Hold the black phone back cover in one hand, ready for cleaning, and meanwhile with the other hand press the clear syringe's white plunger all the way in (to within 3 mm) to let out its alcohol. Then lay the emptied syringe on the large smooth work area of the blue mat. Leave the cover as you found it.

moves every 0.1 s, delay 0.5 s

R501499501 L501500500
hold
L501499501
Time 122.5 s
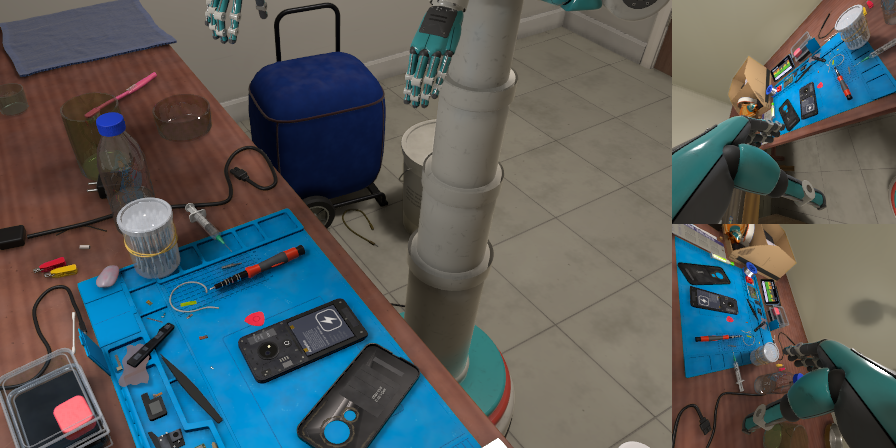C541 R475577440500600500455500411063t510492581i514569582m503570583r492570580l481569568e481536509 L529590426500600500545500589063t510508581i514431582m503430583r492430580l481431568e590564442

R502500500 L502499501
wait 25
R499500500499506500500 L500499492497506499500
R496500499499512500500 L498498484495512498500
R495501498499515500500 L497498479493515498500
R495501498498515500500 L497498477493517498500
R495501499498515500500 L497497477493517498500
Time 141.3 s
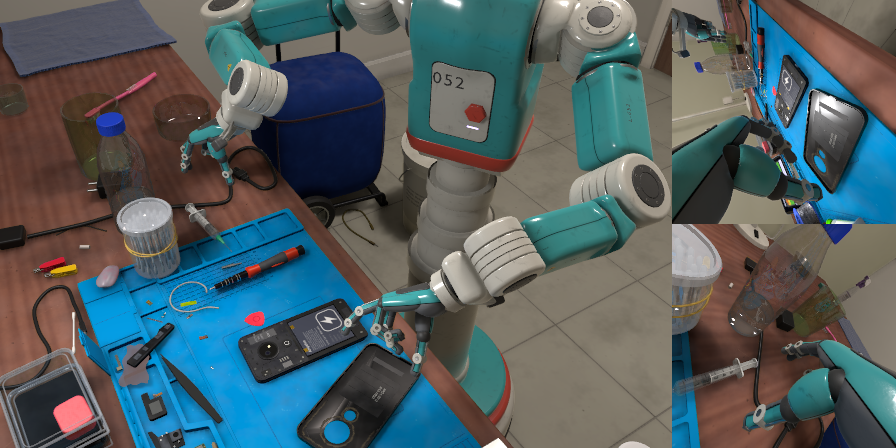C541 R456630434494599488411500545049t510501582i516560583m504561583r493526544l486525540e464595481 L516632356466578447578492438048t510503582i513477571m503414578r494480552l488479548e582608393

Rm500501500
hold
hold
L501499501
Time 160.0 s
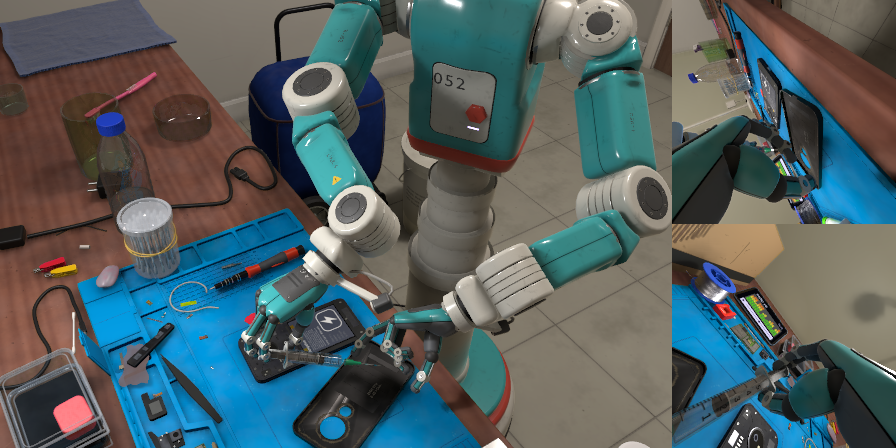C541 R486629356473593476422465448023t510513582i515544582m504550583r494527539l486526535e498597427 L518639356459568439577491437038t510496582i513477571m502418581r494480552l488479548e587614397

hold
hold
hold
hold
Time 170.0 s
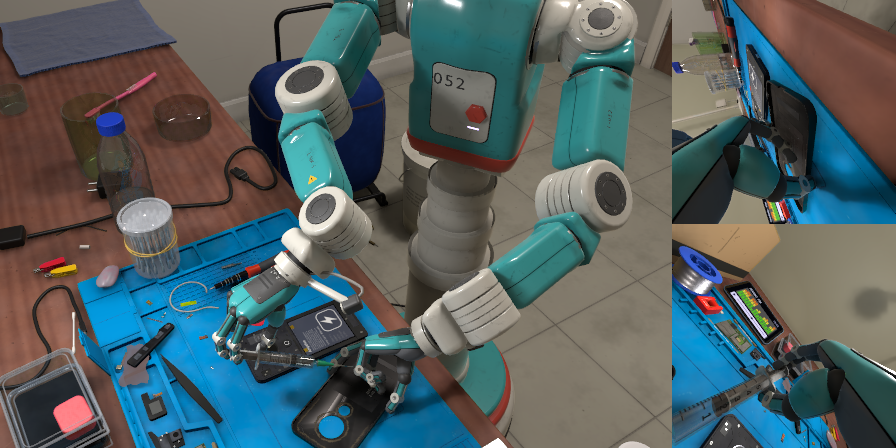C541 R479629356473593476422465448023t510513582i515544582m504550583r494527539l486526535e496597428 L512646354464577447576492436039t510495582i513477571m503415580r494480552l488479548e574610396

L500491505494499504500
L500492505496500503500
L499493506497500502500
L499495506
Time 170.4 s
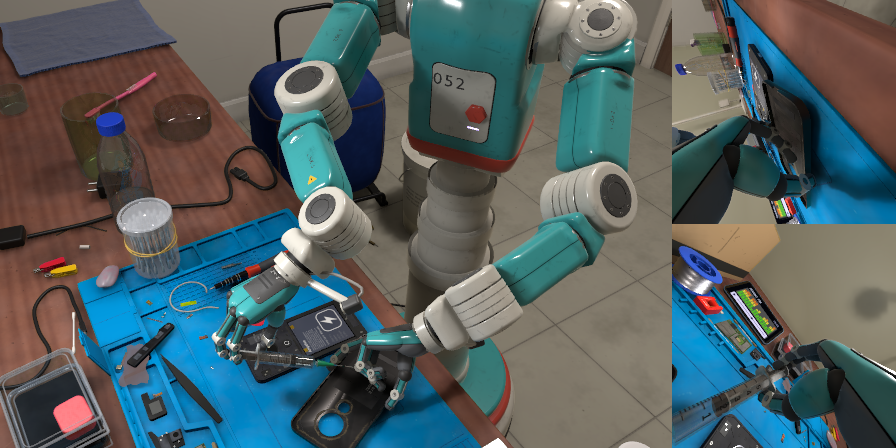C541 R479629356473593476422465448023t510513582i515544582m504550583r494527539l486526535e496597428 L512644354462573444577492436039t510494582i513477571m503415579r494480552l488479548e576612396

L499497504
L499498503
hold
hold
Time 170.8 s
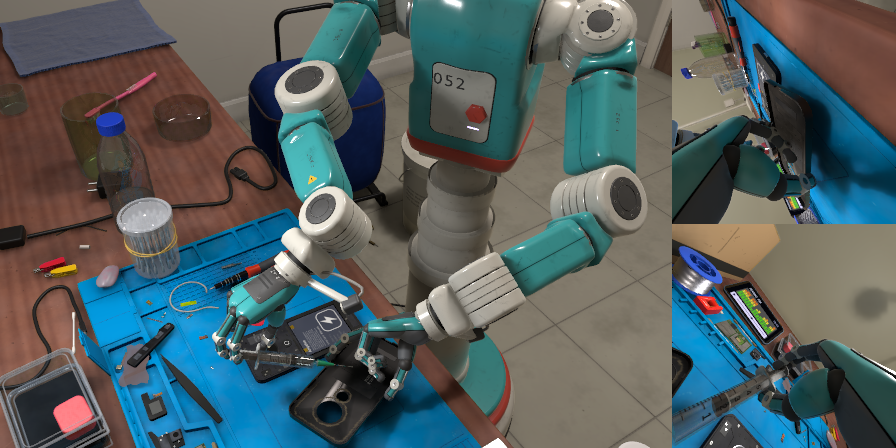C541 R479629356473593476422465448023t510513582i515544582m504550583r494527539l486526535e496597428 L511640355459568439577491437039t511494582i513477571m503415579r494480552l488479548e580613397

hold
hold
hold
hold
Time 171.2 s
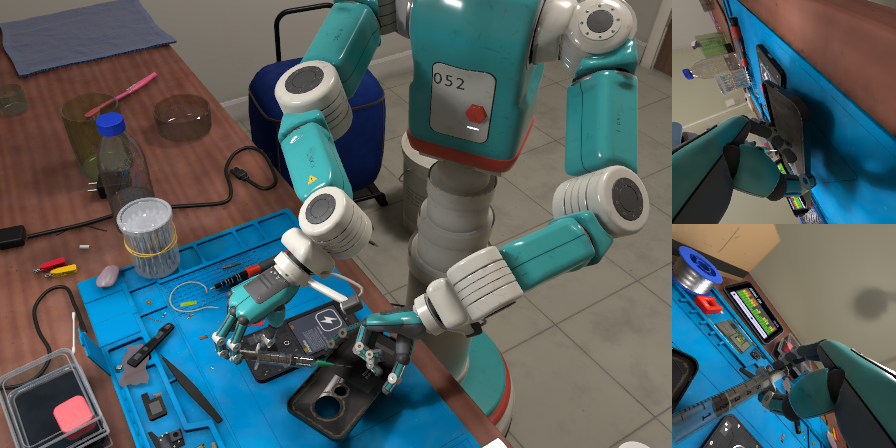C541 R479629356473593476422465448023t510513582i515544582m504550583r494527539l486526535e496597428 L511640356459568439578491437039t511494582i513477571m503415579r494480552l488479548e580613397

Rt500510498i500497499m500493499r500501499l500501499
Rt501520494i499492497m499488497r500501500
Rt503531486i498486494m499482493
Rt504535482i498484493m500479491r500500499
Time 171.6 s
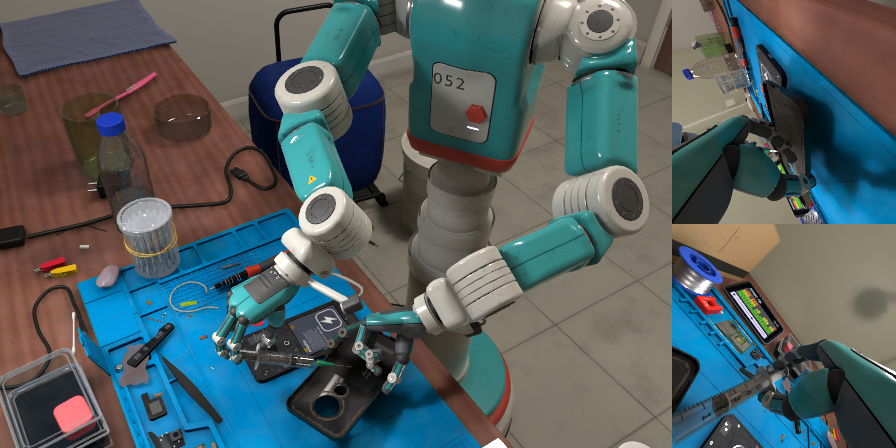C541 R479629356473593476422465448023t510513582i515544582m504550583r494527539l486526535e496597428 L511640356459568439577491437039t511494582i513477571m503415579r494480552l488479548e580613397

Rt503533483
Rt502519493i499491497m499485495l500500499
Rt508515495m495485494r500501499
Rt513517493i497492497m495481492
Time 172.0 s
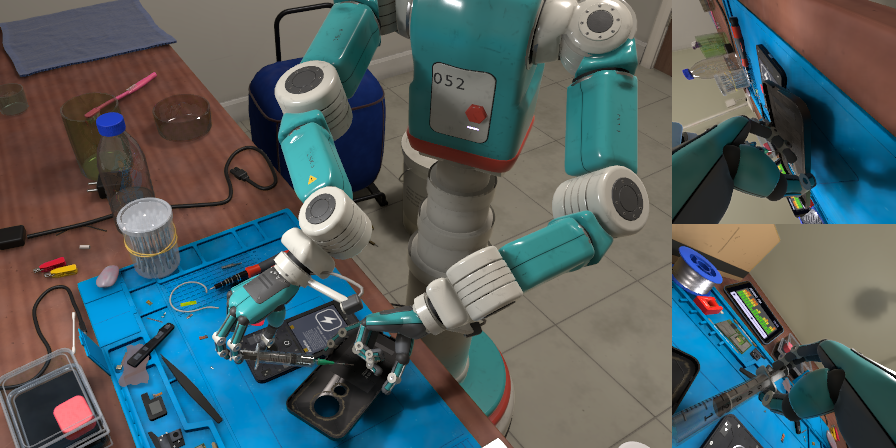C541 R479629356473593476422465448020t510515582i515541581m503549583r494528538l486527534e496597428 L511640356459568439577491437039t511494582i513477571m503415579r494480552l488479548e580613397

Rt512520491i497490496m499483493
hold
Rt509525488i498489495
Rt509527486m496483491
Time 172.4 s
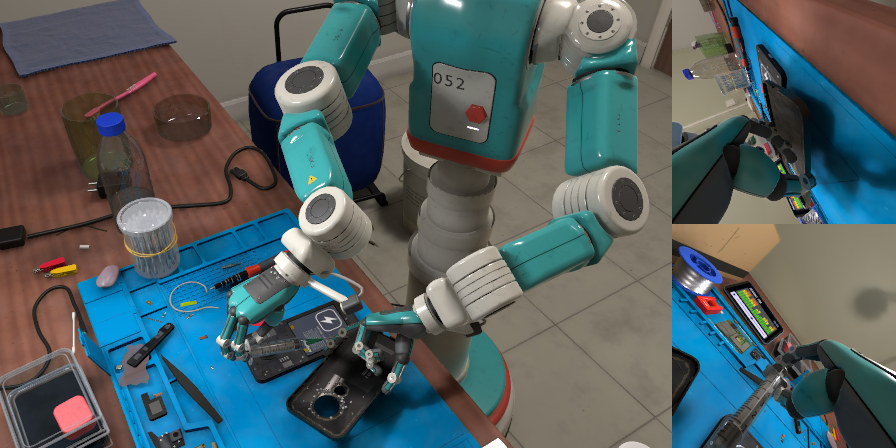C541 R479629356473593476422465448008t504523580i516537580m505545582r494528537l486527534e496597428 L511640356459568439577491437039t511494582i513477571m503415579r494480552l488479548e580613397

Rt510527486
Rt508526487m497484492
Rm500490495
hold
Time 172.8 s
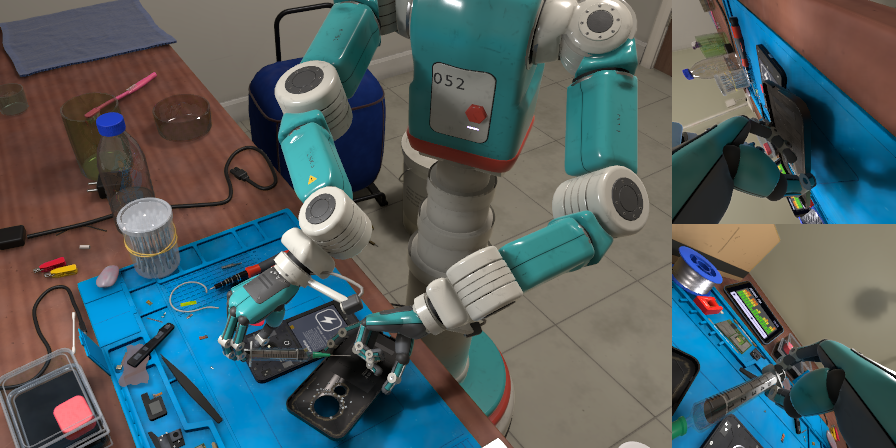C541 R479629356473593476422465448009t507520581i516536581m507543583r494529537l486527533e496597428 L511640356459568439577491437039t511494582i513477571m503415579r494480552l488479548e580613397

Rt505525488i493489495
Rt505523489m500491496
Rt505521490m501492496
Rt504519492m501492496
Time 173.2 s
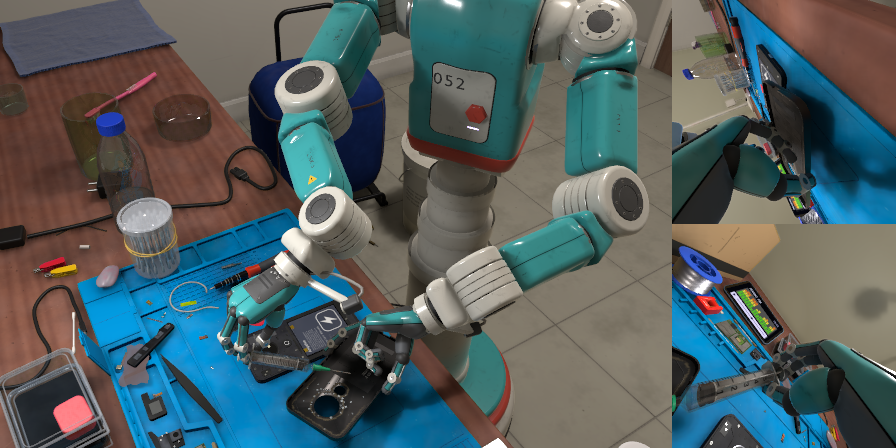C541 R479629356473593476422465448007t511521582i520536581m504540582r494529537l486527533e496597428 L511640356459568439577491437039t511494582i513477571m503415579r494480552l488479548e580613397

Rt503516493i497487494m501493496
Rt502516493
Ri497488494
Rt501519492i497487493m500492496
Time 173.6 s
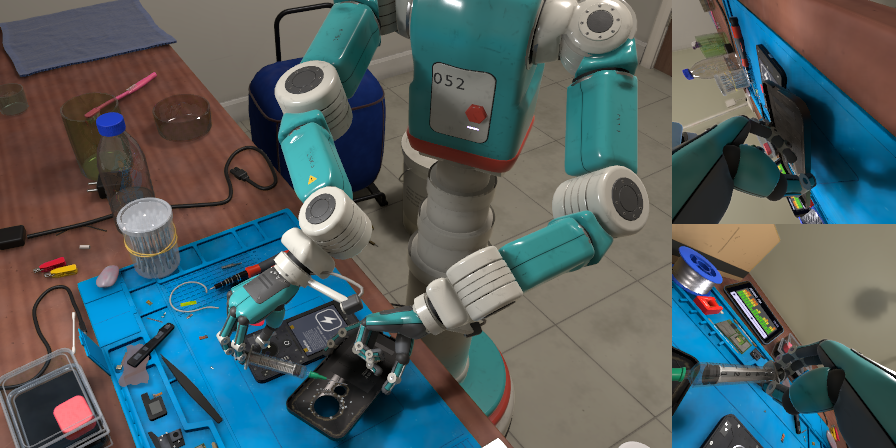C541 R479629356473593476422465448008t513521582i516539582m503541583r494529537l486527533e496597428 L511640356459568439577491437039t511494582i513477571m503415579r494480552l488479548e580613397

Rt502524488i497484492m500489494
Rt503526487
Rm501488494
Ri497484492
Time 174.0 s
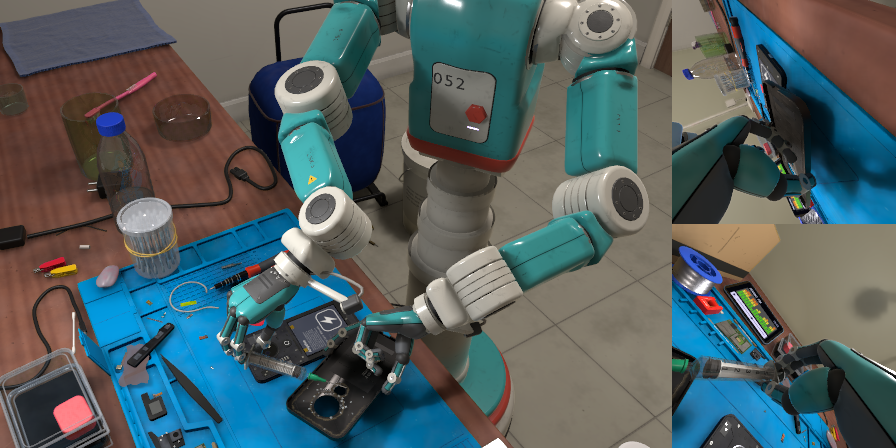C541 R479629356473593476422465448009t512520582i515539582m503541583r494529537l486527533e496597428 L511640356459568439577491437039t511494582i513477571m503415579r494480552l488479548e580613397

hold
hold
Rt502524488
Rt502523489i496485492m501489494
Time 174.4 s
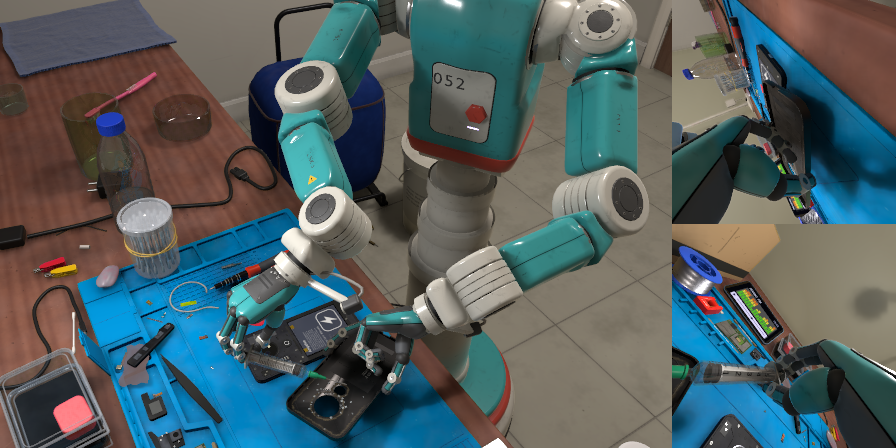C541 R479629356473593476422465448008t511521582i516539582m502541582r494529537l486527533e496597428 L511640356459568439577491437039t511494582i513477571m503415579r494480552l488479548e580613397

hold
Rt504521491i496487494m500489495
Rt506520491i497488494m499488494
Rt508521491i496488495m498487494
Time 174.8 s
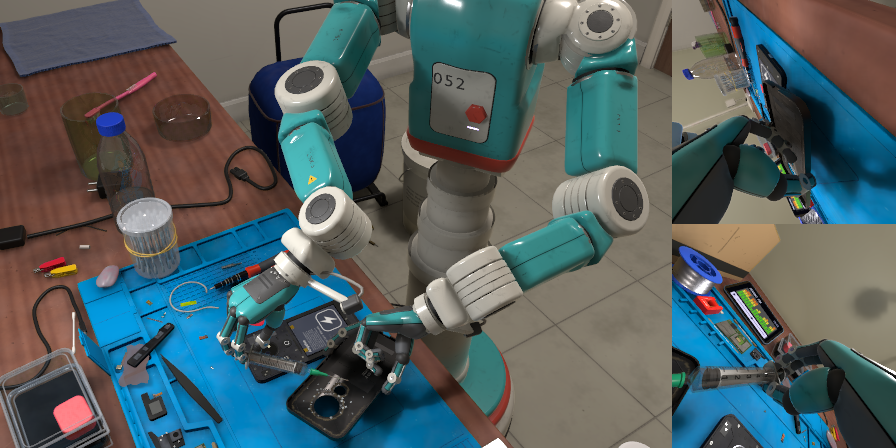C541 R479629356473593476422465448008t511521582i517538582m503541583r494529537l486527533e496597428 L511640356459568439577491437039t511494582i513477571m503415579r494480552l488479548e580613397

Rt509521492i494489495
Rt509520493m499488495
Rt508519494m501491497
Rt506517494i497489495m501494498
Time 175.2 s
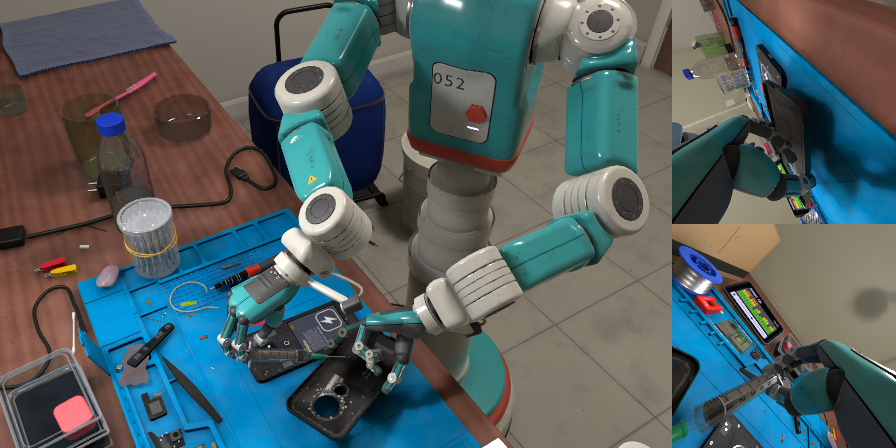C541 R479629356473593476422465448006t507521581i519535581m505541583r494529537l486527533e496597428 L511640356459568439577491437039t511494582i513477571m503415579r494480552l488479548e580613397

Rt503513496i498493497m500496498
Rt501510497i499495498m500498499
Rt500508498i498496499m501499499r500499501l500500501
Rt500507498i499496499
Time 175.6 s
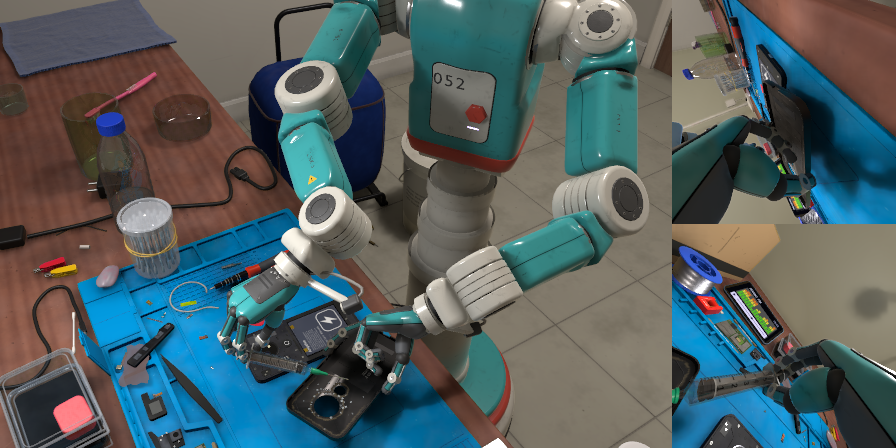C541 R479629356473593476422465448009t511519583i515537582m504540583r494529537l486527533e496597428 L511640356459568439577491437039t511494582i513477571m503415579r494480552l488479548e580613397

Rt501507498m501497499r500499502l500499502
Rt502507498
Rt503508498i498494498m500495498
Rt503509498
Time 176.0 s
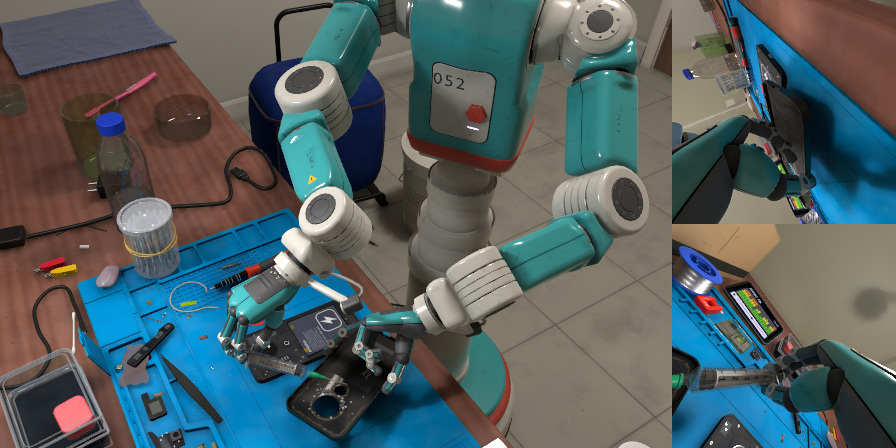C541 R479629356473593476422465448010t510520583i516538583m503541583r494528537l486527534e496597428 L511640356459568439577491437039t511494582i513477571m503415579r494480552l488479548e580613397

Rt503510497i498493497
Rr500500499l500501499
hold
Rt503512496i499493497m500495498
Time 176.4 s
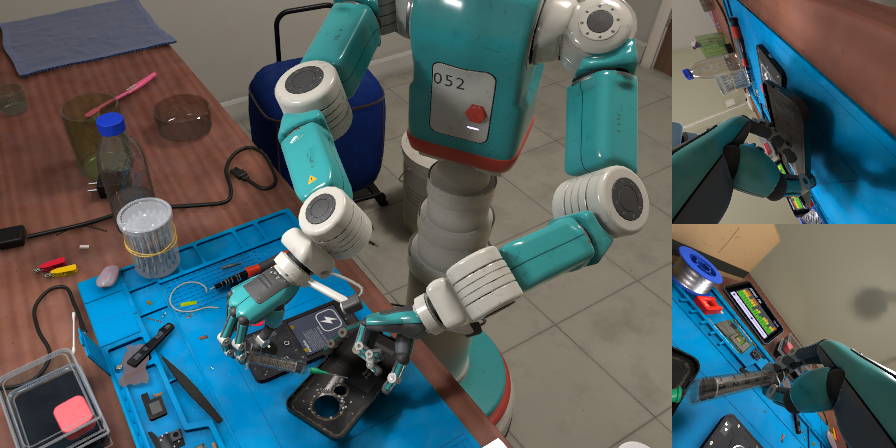C541 R479629356473593476422465448010t510520582i516538583m504541584r494527539l486526535e496597428 L511640356459568439577491437039t511494582i513477571m503415579r494480552l488479548e580613397

Rt503514496i498492497m500494498r499501499
Rt503515495i498491496m500493497l500500499
Ri498490496
Rt503514495r500500499
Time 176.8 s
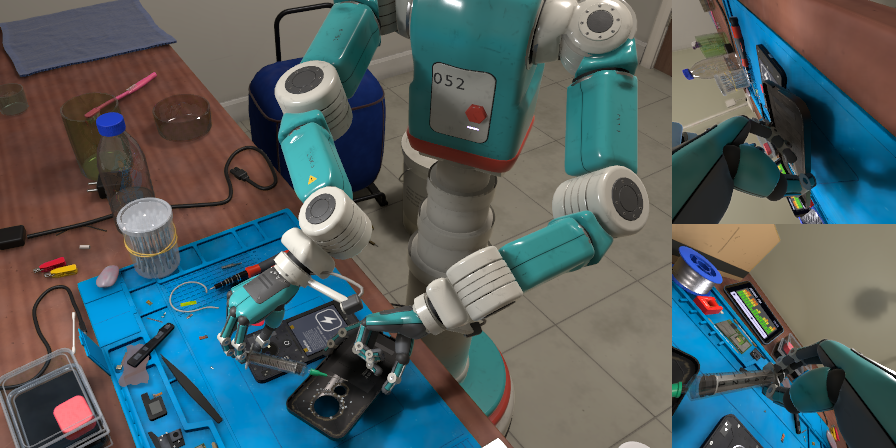C541 R479629356473593476422465448010t510520582i515538583m504541583r494527538l485527535e496597428 L511640356459568439577491437039t511494582i513477571m503415579r494480552l488479548e580613397

Ri498491496
Rt503513496
hold
hold
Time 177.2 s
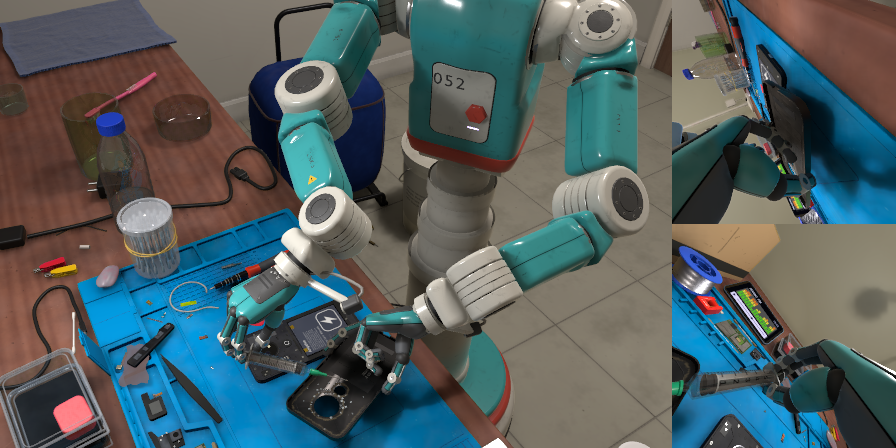C541 R479629356473593476422465448009t510520582i516538582m503541583r493528537l485527534e496597428 L511640356459568439577491437039t511494582i513477571m503415579r494480552l488479548e580613397

hold
hold
hold
hold
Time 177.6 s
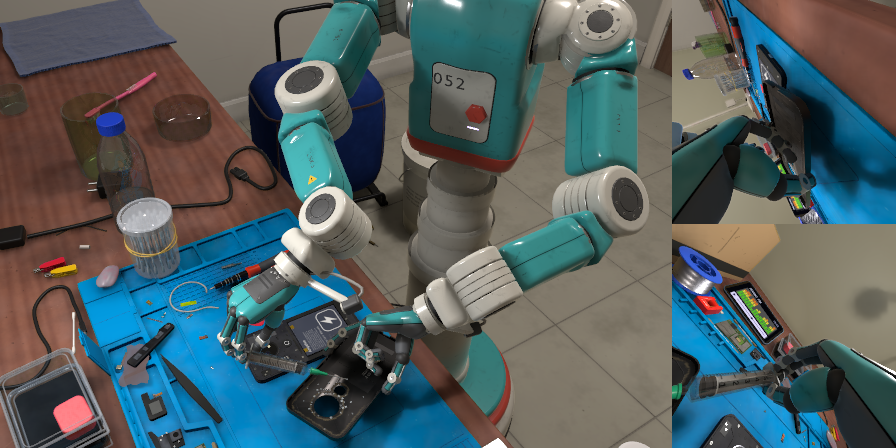C541 R479629356473593476422465448009t510520582i516538582m503541583r493528537l485527534e496597428 L511640356459568439577491437039t511494582i513477571m503415579r494480552l488479548e580613397

hold
hold
hold
hold
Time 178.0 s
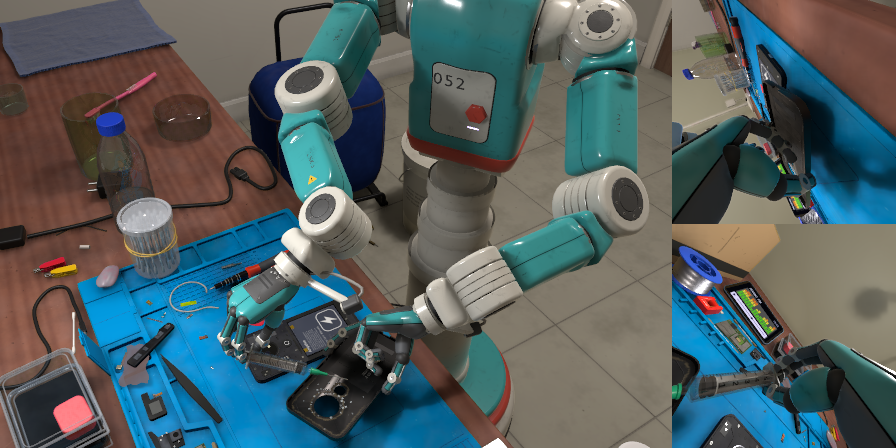C541 R479629356473593476422465448009t510520582i516538582m503541583r493528537l485527534e496597428 L511640356459568439577491437039t511494582i513477571m503415579r494480552l488479548e580613397

hold
hold
hold
hold
